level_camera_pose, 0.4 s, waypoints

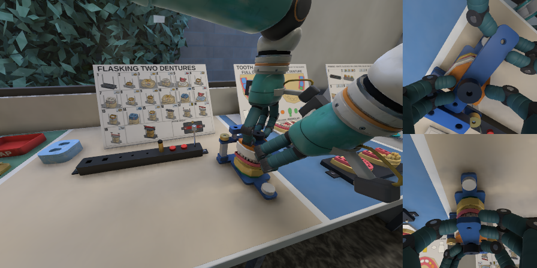R 151 175 213, -13 85 51, -97 1 -26, 25, tips 0 -23 130, 12 19 131, -12 19 131. L 132 164 280, 1 100 -1, -68 0 -73, 37, tips 0 28 129, 12 -25 131, -12 -27 130. Base. Head 0 28. Camera 1071, 0 47 88, 100 0 0
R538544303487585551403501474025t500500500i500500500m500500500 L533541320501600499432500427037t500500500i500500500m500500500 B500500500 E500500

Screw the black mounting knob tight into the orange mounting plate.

R538544303487585551403501474010t500506498i500497499m500493497 L533540320501600500507500400036i500499500m500500501
